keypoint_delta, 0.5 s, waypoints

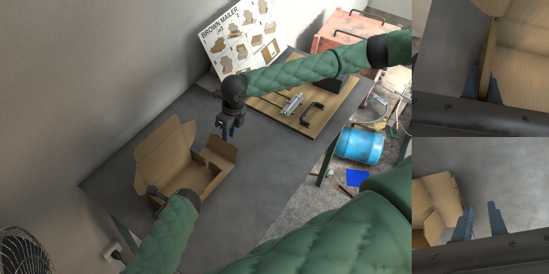R 21 982 764, -10 99 -11, 63 15 76, 25. L -195 1022 508, -43 83 34, 64 2 77, 10. Camera 1041, -5 79 61, 100 6 0

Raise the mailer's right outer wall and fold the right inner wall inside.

R496486504431448421477512478 L502512501491496496497496503
